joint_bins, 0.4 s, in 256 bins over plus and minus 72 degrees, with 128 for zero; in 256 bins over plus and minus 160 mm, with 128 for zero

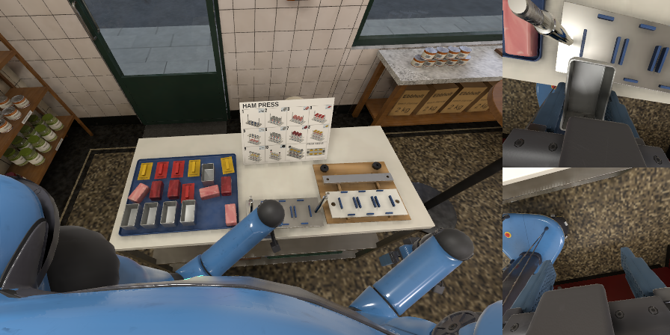R joints 44 -3 113 0 -110 -58, 317 -444 982, 0 0 -100, 23 -97 0, 94. L joints -42 -5 112 -10 -101 54, 360 14 972, 20 6 -98, 25 -97 -1, 55. Torso joints 831. Base. Camera 99 13 1744, 54 10 -84, 19 -98 0

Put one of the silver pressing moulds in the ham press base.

128 128 128 128 128 128 255 123 152 96 128 135 133 122 128 128 128 128
